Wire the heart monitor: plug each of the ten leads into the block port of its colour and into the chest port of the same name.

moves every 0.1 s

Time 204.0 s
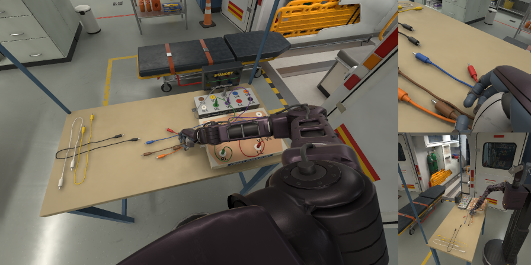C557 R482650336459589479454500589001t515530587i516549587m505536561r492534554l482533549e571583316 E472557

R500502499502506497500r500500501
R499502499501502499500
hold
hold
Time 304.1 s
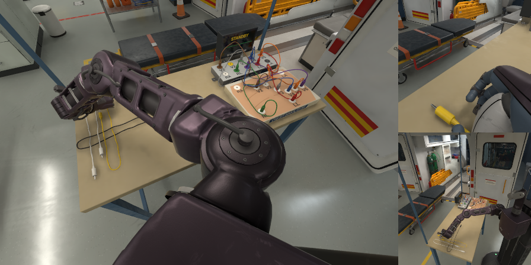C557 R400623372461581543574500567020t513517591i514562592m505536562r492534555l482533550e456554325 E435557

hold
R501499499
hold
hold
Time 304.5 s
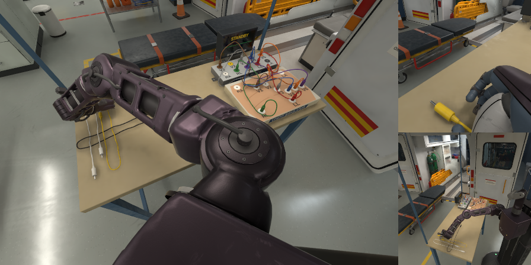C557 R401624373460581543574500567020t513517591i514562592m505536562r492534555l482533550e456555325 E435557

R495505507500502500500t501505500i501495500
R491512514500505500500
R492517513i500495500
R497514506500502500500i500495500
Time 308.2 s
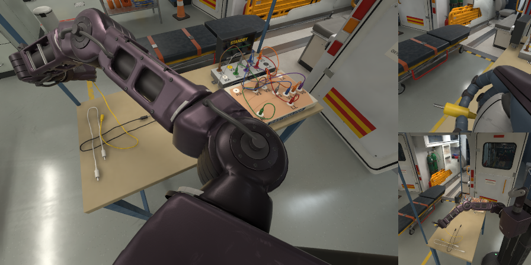C557 R398593378463582545577500564003t514527590i518547592m505538552r491535547l482535543e458538327 E435557

Rt503508497i499492495r500501500e496493498
Re497493498
Re497493498
R501500498e496495498
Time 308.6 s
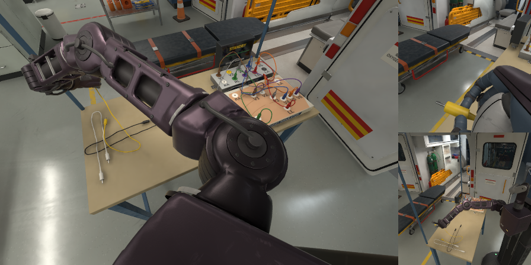C557 R398601378463581545577500564003t515527590i516547592m505538552r491536547l482535543e457542326 E435557

Re496494497
Re496494496
Re496495495
Re496496495
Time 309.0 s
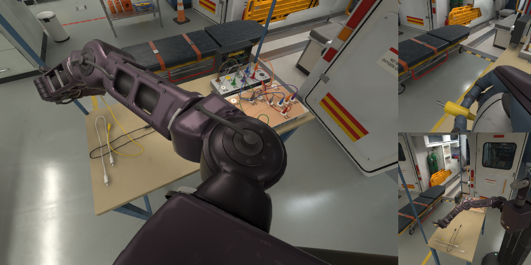C557 R398610378463581545577500564003t515527590i516547592m505538552r491536547l482535543e455549325 E435557

Re497496495
R501498498e497497497
Re499498498
hold
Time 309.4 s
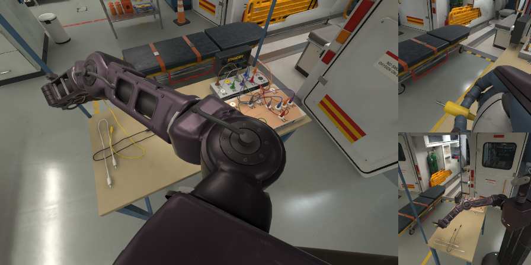C557 R398615378463581545577500564003t515527590i516547592m505538552r491536547l482535543e454553323 E435557

hold
hold
R500498499
hold
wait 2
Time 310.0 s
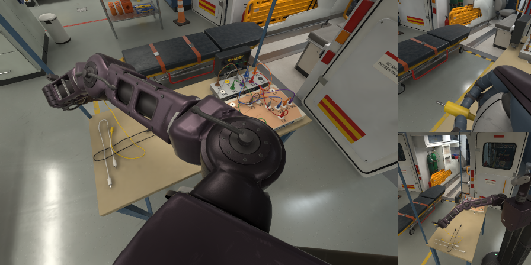C557 R398616378463581545577500564003t515527590i516547592m505538552r491536547l482535543e454553323 E435557

B498497494
B492489479
B485479460
B480473448
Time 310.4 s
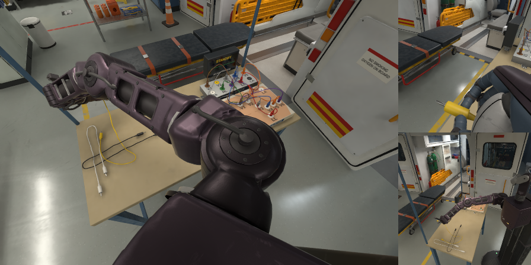C557 R399616378463581545577500563003t515527590i516547592m505538552r491536547l482535543e453553322 E435557

B480473448
B484478458
B492488477
hold
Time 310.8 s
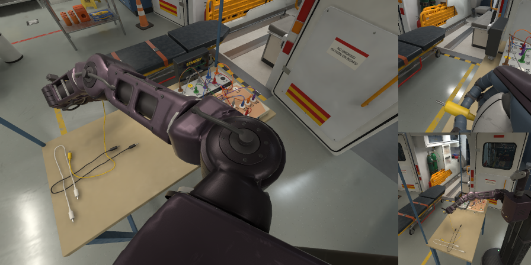C557 R397616377462581544577501564003t515527590i516547592m505538552r491536547l482535543e452553321 E435557

hold
hold
hold
hold
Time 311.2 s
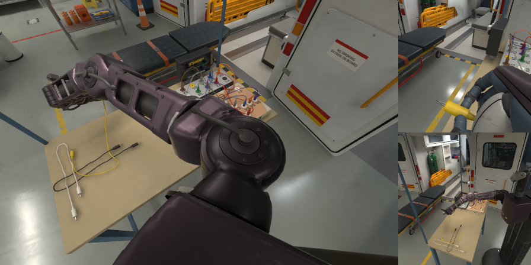C557 R398616378463582545577500564003t515527590i516547592m505538552r491536547l482535543e455554323 E435557

hold
hold
hold
hold
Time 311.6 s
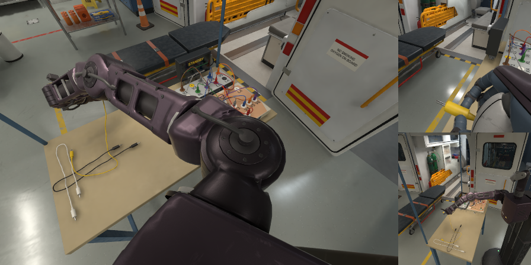C557 R398616378463581545577500564003t515527590i516547592m505538552r491536547l482535543e454553323 E435557

hold
hold
hold
E512500
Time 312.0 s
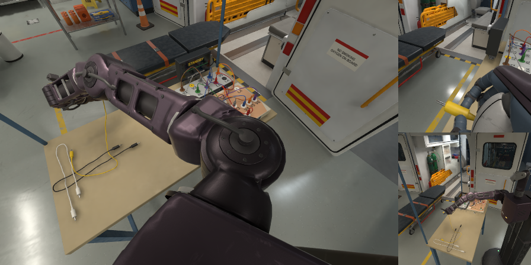C557 R398616378463581545577500564003t515527590i516547592m505538552r491536547l482535543e454553323 E435557

E539500
E572500
E599500
E608500
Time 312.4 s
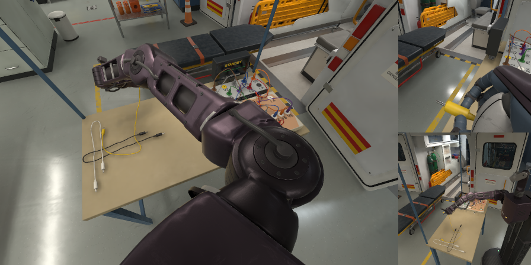C557 R443616401477581553592500539003t515527590i516547592m505538552r491536547l482535543e481553333 E452557

E597500
E566500
hold
hold
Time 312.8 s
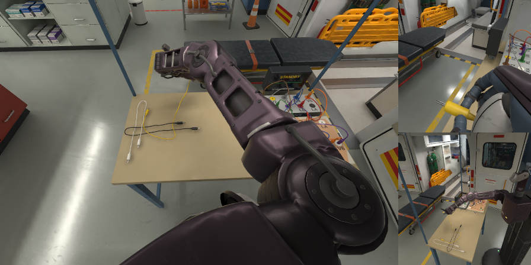C557 R492616411493581558599500511003t515527590i516547592m505538552r491536547l482535543e509553334 E468557

hold
hold
Rt500508496i501492496
hold
hold
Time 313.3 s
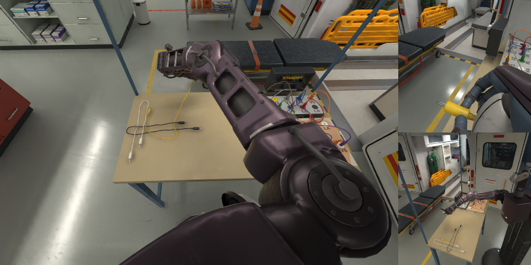C557 R494616411494581558599500511003t515527590i516547592m505538552r491536547l482535543e510553334 E468557

B500500492
B500500476
B501500457
B501500444
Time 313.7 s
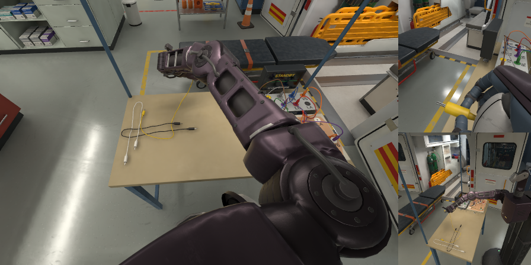C557 R494616411494581558599500510003t514527590i516547592m505538552r491536547l482535543e511553334 E468557

B501500439
B500499441
B500499449
B500500465
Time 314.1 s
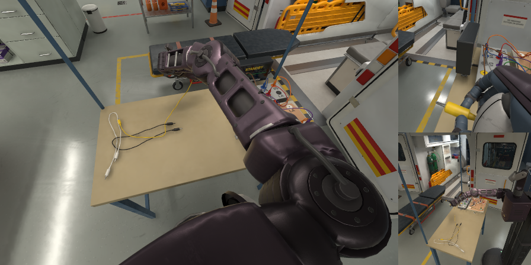C557 R494616411494581558599500511003t514527590i516547592m505538552r491536547l482535543e510553334 E468557

B501501484
hold
hold
hold
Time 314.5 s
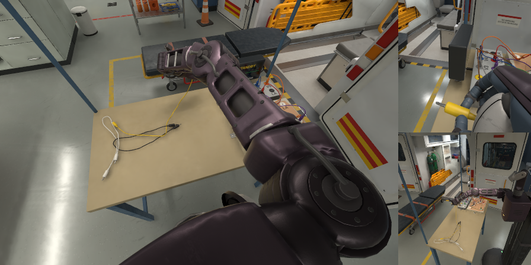C557 R493616411494581558599500511003t514527590i516547592m505538552r491536547l482535543e510553334 E468557

hold
hold
hold
hold
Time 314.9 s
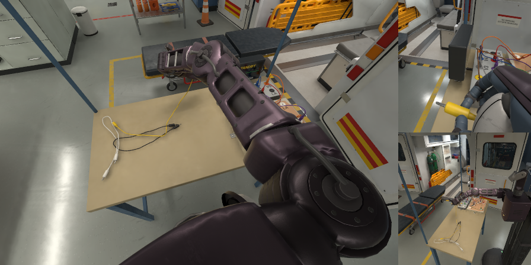C557 R494616411494581558599500511003t514527590i516547592m505538552r491536547l482535543e510553334 E468557

R494496494496504507500
R488492489492510514500
R481487483486516524500
R475486478482520530500
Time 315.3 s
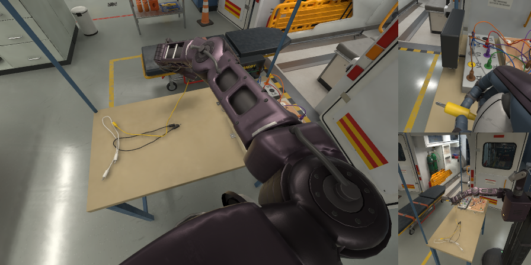C557 R489614407486585551598517498003t514527590i516547592m505538552r491536547l482535543e510551334 E468557

R472484475480522534500t501508497i501491495
R471484474479523536500t501510496i502489493e506488503
R473484475480523536500t502512495i503488492
R475483477481523534500t502513494i503487491
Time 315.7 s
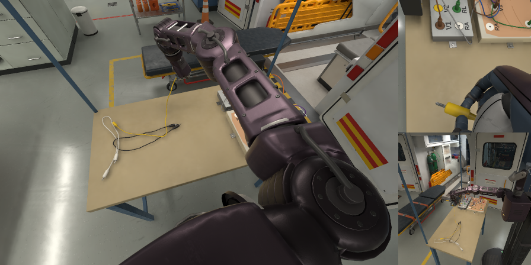C557 R478608398459584536575553462003t514527590i515547592m505538552r491536547l482535543e513547336 E468557

R478481481481523533500t502515493i503485490
R482478486482523533500t503516492i504484489
R486475491483524532500
R489472494484525531500
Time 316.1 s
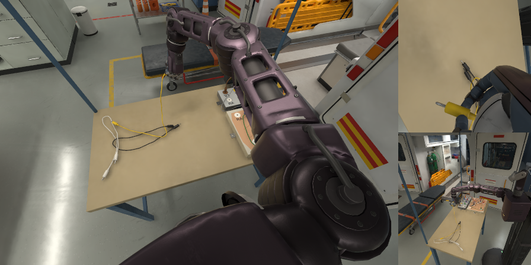C557 R470600393436569534532564430002t514528590i515547592m505538552r491536547l482535543e523546337 E468557

R491469496484526531500
R491469496484526531500
R490469496484526532500e542497499
R489469496484526532500
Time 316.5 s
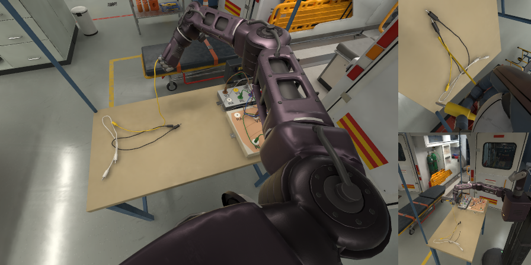C557 R466589392426551544487553416002t514528590i515547592m505538552r491536547l482535543e538546338 E468557

R490469496485526532500
R490470494485526532500
R492470491486527531500
R493470487488527530500
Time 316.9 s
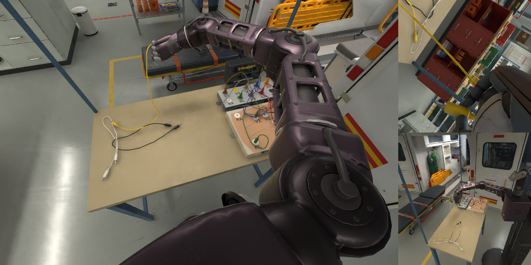C557 R461575392429529565437515424002t514528590i515547592m505538552r491536547l482535543e553550335 E468557

R494470483491529530500
R496469479492530529500
R500466476493532527500
R504462474492532525500
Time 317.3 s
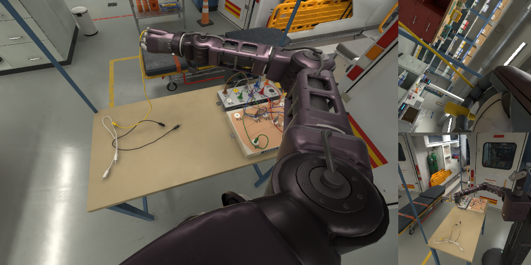C557 R461563386451515586413479455002t514528590i515547592m505538552r491536547l482535543e562557331 E468557

R508458472491530520500
R511458473491525514500
R511466478493519508500
R509477485495513505500
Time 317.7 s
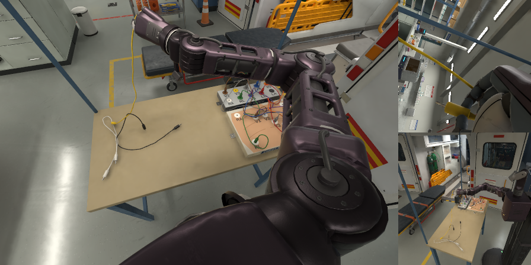C557 R466548376480518596410457490002t514528590i515547592m505538552r491536547l482535543e562557332 E468557

R505488493
hold
hold
hold
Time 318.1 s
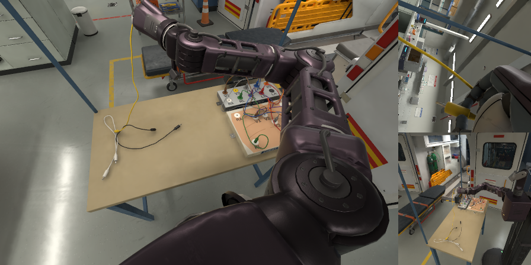C557 R467545375485520597411455496002t514528590i515547592m505538552r491536547l482535543e561556332 E468557

hold
hold
hold
hold
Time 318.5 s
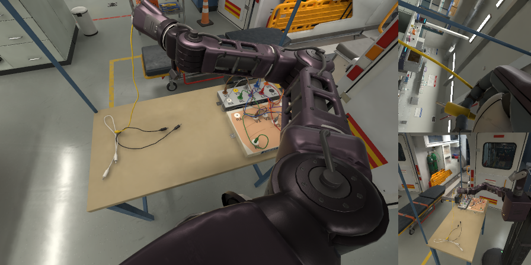C557 R467545375485520597411455495002t514528590i515547592m505538552r491536547l482535543e561556332 E468557

hold
hold
R491488502499501500500
R483477505
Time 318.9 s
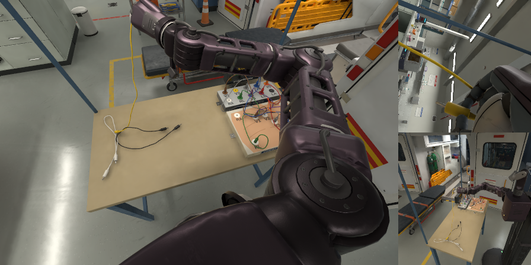C557 R465543376485521597411455496002t514528590i515547592m505538552r491536547l482535543e560555333 E468557

R475467509498501500500
R472464510498501499500t502515493i503485491r500500499
R471462511498502499500t502513494i503487492
R471461510498502499500t502515493i503485491
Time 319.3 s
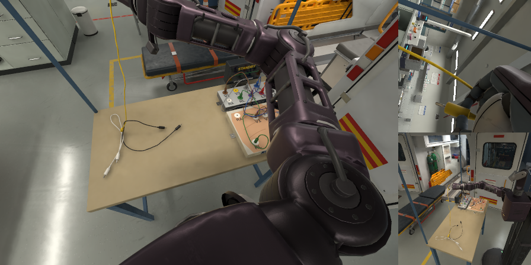C557 R455530380488524596410456500002t514528590i515547592m505538552r491536547l482535543e548548337 E468557

R471461510498501500500t503516492i504484489
R471461510498501500500t503517491i504483488
R472462510498501500500
R473464509498501499500
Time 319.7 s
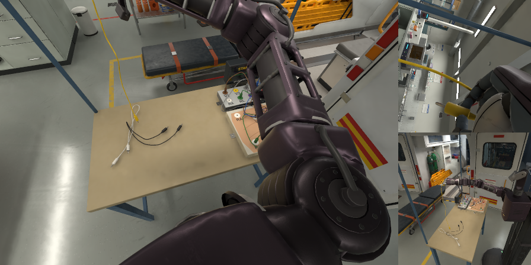C557 R444515385489527596410456502002t514528590i515547592m505538552r491536547l482535543e533539338 E468557

R479472506499501500500
R486480503499501500500
R494490501
Rt502513494i503487492
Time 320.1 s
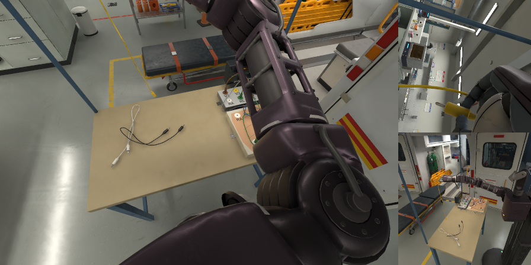C557 R440509387491529595410457504002t514528590i515547592m505538552r491536547l482535543e525533337 E468557

R500499499t501508497i502491495
hold
hold
hold
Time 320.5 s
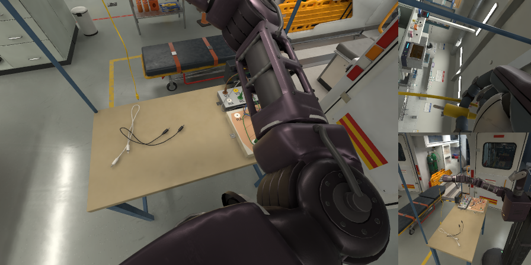C557 R440508387490529595410456504003t513527590i518547593m505538552r491536547l482535543e525532337 E468557

hold
hold
hold
hold
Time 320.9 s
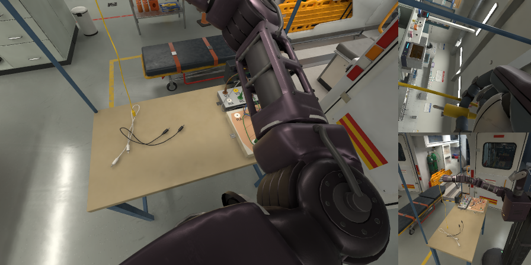C557 R440508387490529595410456504003t513527590i518547593m505538552r491536547l482535543e525533337 E468557

hold
hold
hold
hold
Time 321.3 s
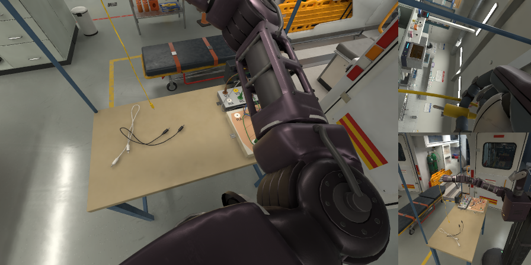C557 R440509387490529595410456504003t513527590i518547593m505538552r491536547l482535543e525533337 E468557

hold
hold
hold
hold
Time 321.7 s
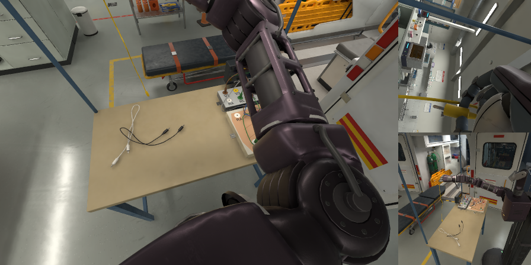C557 R440509387490529595410456504003t513527590i518547593m505538552r491536547l482535543e525533337 E468557

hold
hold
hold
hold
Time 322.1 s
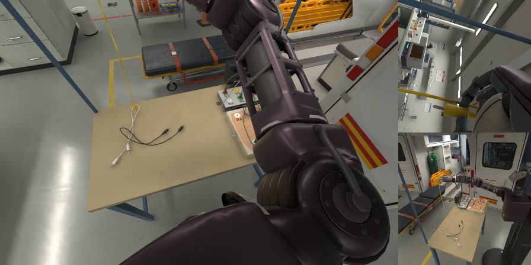C557 R440509387490529595410456504003t513527590i518547593m505538552r491536547l482535543e525533337 E468557

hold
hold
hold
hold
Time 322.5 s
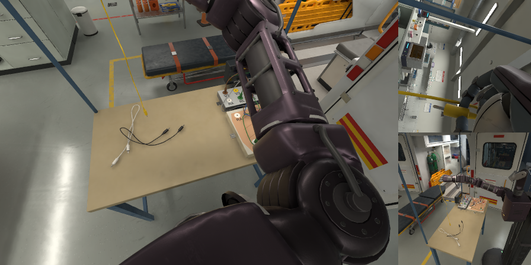C557 R440509387490529595410456504003t513527590i518547593m505538552r491536547l482535543e525533337 E468557

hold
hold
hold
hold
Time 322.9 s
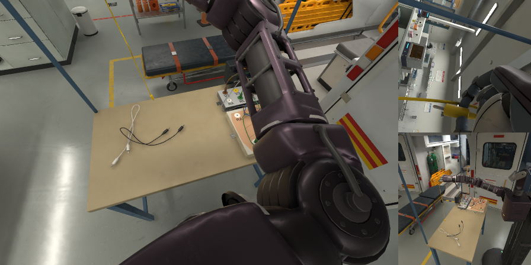C557 R440509387490529595410456504003t513527590i518547593m505538552r491536547l482535543e525533337 E468557

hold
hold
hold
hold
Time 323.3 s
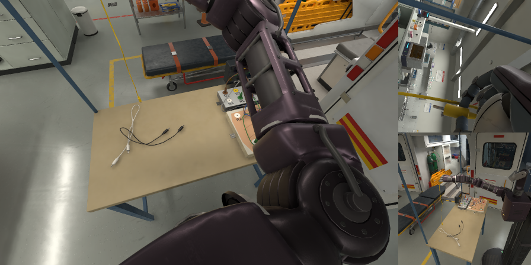C557 R440509387490529595410456504003t513527590i518547593m505538552r491536547l482535543e525533337 E468557

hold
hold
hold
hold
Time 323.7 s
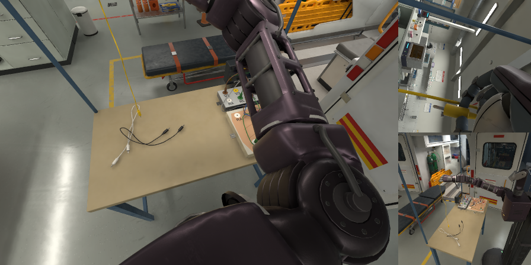C557 R440509387490529595410456504003t513527590i518547593m505538552r491536547l482535543e525533337 E468557

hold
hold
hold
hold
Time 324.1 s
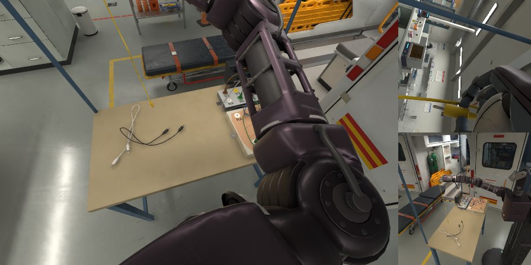C557 R440509387490529595410456504003t513527590i518547593m505538552r491536547l482535543e525533337 E468557

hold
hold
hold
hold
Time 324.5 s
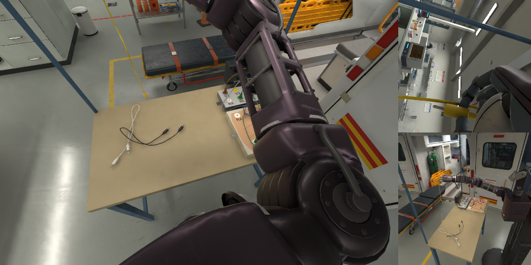C557 R440509387490529595410456504003t513527590i518547593m505538552r491536547l482535543e525533337 E468557

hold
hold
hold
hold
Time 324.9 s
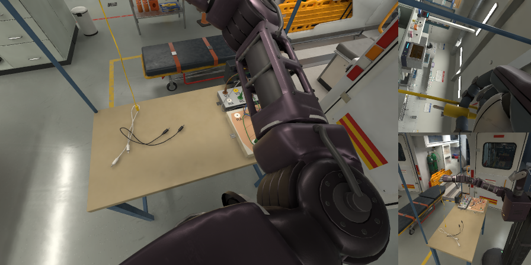C557 R440509387490529595410456504003t513527590i518547593m505538552r491536547l482535543e525533337 E468557

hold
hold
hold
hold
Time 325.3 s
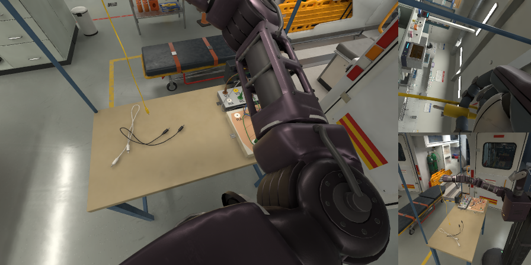C557 R440509387490529595410456504003t513527590i518547593m505538552r491536547l482535543e525533337 E468557

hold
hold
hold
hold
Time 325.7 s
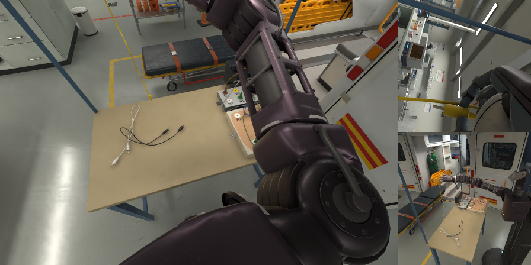C557 R440509387490529595410456504003t513527590i518547593m505538552r491536547l482535543e525533337 E468557

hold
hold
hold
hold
